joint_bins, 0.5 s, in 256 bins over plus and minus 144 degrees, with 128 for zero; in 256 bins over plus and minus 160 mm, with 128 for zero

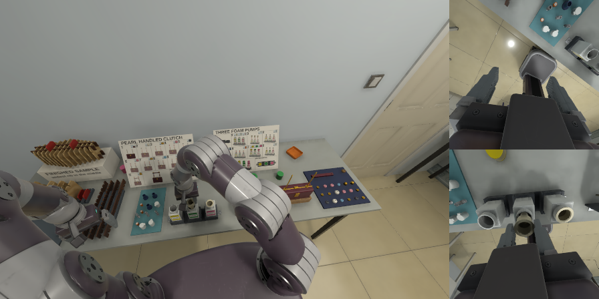R joints -35 40 23 88 0 29 36, 407 55 175, 0 0 -100, -2 -100 0, 38. L joints 35 7 22 119 0 33 -18, 305 363 301, -1 -1 -100, 31 -95 0, 94. Torso joints 814. Base. Camera 20 -17 910, 67 -17 -72, -24 -97 0

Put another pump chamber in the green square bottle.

128 132 129 126 128 125 128 92 128 128 128 128 128 128 128 255 128 128 128 128
